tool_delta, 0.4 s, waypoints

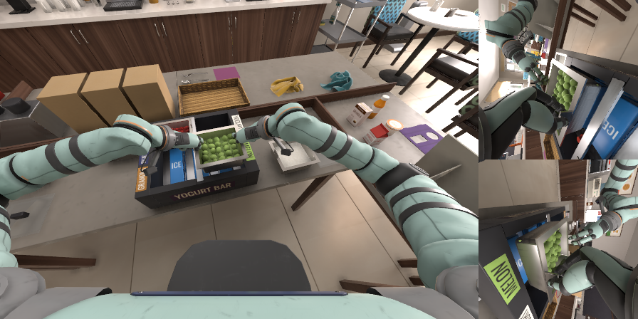R 9 414 368, -16 76 63, -97 0 -24, 0, tips 13 32 104, 18 43 106, 1 43 105. L -151 414 329, -12 87 49, -97 0 -24, 0, tips 14 -35 104, 21 -45 105, 4 -45 105. Base. Head 0 50. Camera 607, 0 83 56, 100 0 0

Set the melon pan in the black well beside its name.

R532500537500500500500t502530483i497479489m504489494 L525501542500499501501t504472485i494516492m499514491 B500500500 E500500
